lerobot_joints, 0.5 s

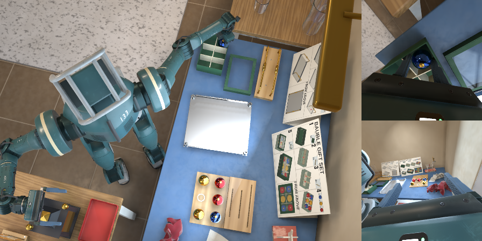R joints -29 41 52 128 -47 72 -58, 310 -300 406, 48 88 -7, 88 -48 6, 110. L joints -52 38 92 38 -130 83 -8, -215 719 68, -2 -1 -100, 100 7 -2, 51. Torso joints 456. Base. Camera 623 62 1802, -29 14 -95, 44 90 0
{"right_j1.pos": -29.1, "right_j2.pos": 41.4, "right_j3.pos": 52.2, "right_j4.pos": 127.8, "right_j5.pos": -46.6, "right_j6.pos": 71.7, "right_j7.pos": -57.9, "right_grip.pos": 100, "left_j1.pos": -51.9, "left_j2.pos": 37.6, "left_j3.pos": 92.3, "left_j4.pos": 38.5, "left_j5.pos": -130.2, "left_j6.pos": 82.8, "left_j7.pos": -8.0, "left_grip.pos": 46, "t1.pos": 456.0, "forward.pos": 0.0, "left.pos": 0.0, "turn_left.pos": 0.0}

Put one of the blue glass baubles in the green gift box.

{"right_j1.pos": -29.1, "right_j2.pos": 41.4, "right_j3.pos": 52.2, "right_j4.pos": 127.8, "right_j5.pos": -46.6, "right_j6.pos": 71.7, "right_j7.pos": -57.9, "right_grip.pos": 100, "left_j1.pos": -50.6, "left_j2.pos": 38.6, "left_j3.pos": 91.0, "left_j4.pos": 34.7, "left_j5.pos": -130.2, "left_j6.pos": 80.1, "left_j7.pos": -9.4, "left_grip.pos": 49, "t1.pos": 456.0, "forward.pos": -0.1, "left.pos": 0.1, "turn_left.pos": 0.0}
